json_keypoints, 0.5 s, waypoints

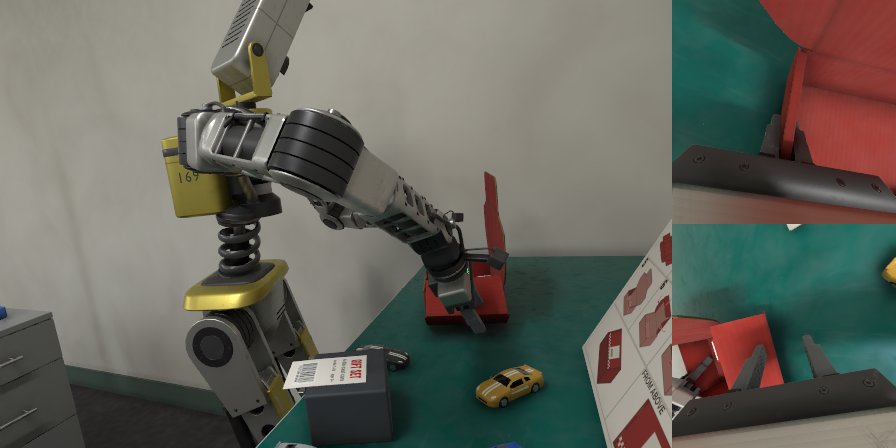R 452 -113 63, 35 41 -84, -10 -88 -47, 52. L 462 222 24, 52 -4 -85, -9 -100 0, 11. Base. Camera 365 -880 379, -19 97 -16, 98 17 -13
{"right": {"points": [409.7, -162.7, 164.1, 455.2, -81.7, 80.1, 448.3, -144.5, 46.4]}, "left": {"points": [399.6, 226.8, 126.1, 460.4, 206.1, 23.6, 463.1, 236.9, 23.6]}, "base": [0.0, 0.0, 0.000]}

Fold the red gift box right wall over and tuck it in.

{"right": {"points": [410.2, -119.2, 186.3, 456.9, -32.0, 105.8, 448.4, -107.8, 65.1]}, "left": {"points": [394.8, 227.9, 112.4, 457.3, 205.8, 11.4, 460.6, 234.7, 11.2]}, "base": [-0.6, -0.1, 0.000]}
